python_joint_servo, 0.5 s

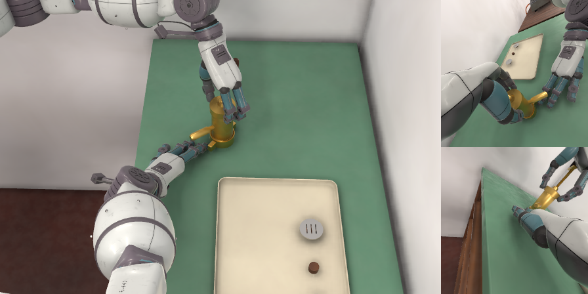R joints -41 140 58 121 33 -40 80, 709 -6 762, 16 12 -98, 81 55 19, 35, tips 73 128 92, 37 177 120, 6 190 126. L joints 125 34 -79 77 108 -69 -37, 869 65 924, 1 -1 -100, -22 97 -1, 59, tips 21 -19 153, 30 -97 155, 5 -98 154. Torso joints 273. Base. Camera 488 -814 1937, 25 58 -77, 92 -39 1
right.servo_j([-0.713, 2.438, 1.018, 2.109, 0.568, -0.692, 1.389])
right.gripper.move(0.035)
right.move_thumb(0.073, 0.128, 0.092)
right.move_index(0.037, 0.177, 0.120)
right.move_middle(0.006, 0.190, 0.126)
left.servo_j([2.176, 0.595, -1.375, 1.342, 1.881, -1.200, -0.649])
left.gripper.move(0.059)
left.move_thumb(0.021, -0.019, 0.153)
left.move_index(0.030, -0.097, 0.155)
left.move_middle(0.005, -0.098, 0.154)
torso.move(0.273)
base.move(0.000, 0.000, 0.000)

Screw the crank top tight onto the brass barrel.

right.servo_j([-0.697, 2.452, 1.003, 2.100, 0.613, -0.683, 1.371])
right.gripper.move(0.033)
right.move_middle(0.006, 0.185, 0.132)
left.servo_j([2.263, 0.577, -1.358, 1.305, 1.923, -1.278, -0.626])
left.gripper.move(0.075)
left.move_thumb(0.021, -0.009, 0.153)
left.move_index(0.030, -0.106, 0.155)
left.move_middle(0.006, -0.106, 0.154)
